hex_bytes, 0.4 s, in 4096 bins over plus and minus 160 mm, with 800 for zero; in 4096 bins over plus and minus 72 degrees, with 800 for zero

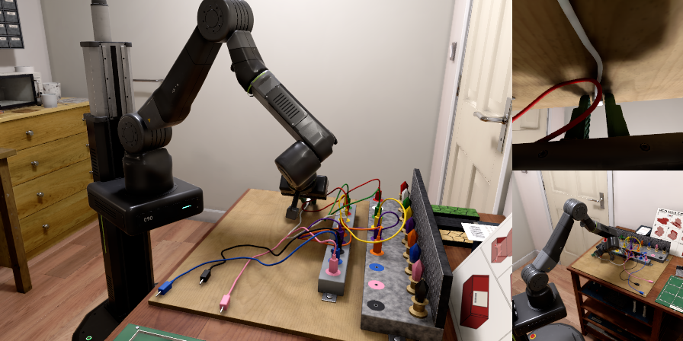R 141 383 969, 24 64 73, -95 0 31, 17. Camera 407, 0 30 95, 100 0 0

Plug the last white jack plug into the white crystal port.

7F7803806800800800FFF
